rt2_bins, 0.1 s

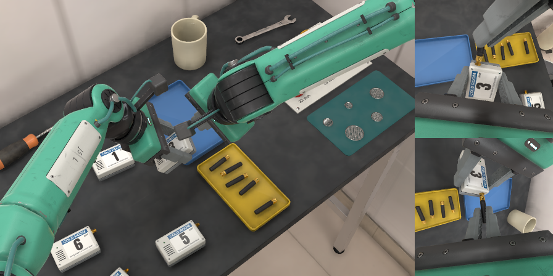R 614 -226 1007, 51 -2 -86, 86 7 51, 8. L 627 -182 960, -27 -58 -77, -91 42 0, 49. Camera 193 161 1788, 41 -39 -83, -69 -72 0

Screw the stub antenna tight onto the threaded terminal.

0 128 128 128 132 137 120 254 128 128 128 128 128 128 172
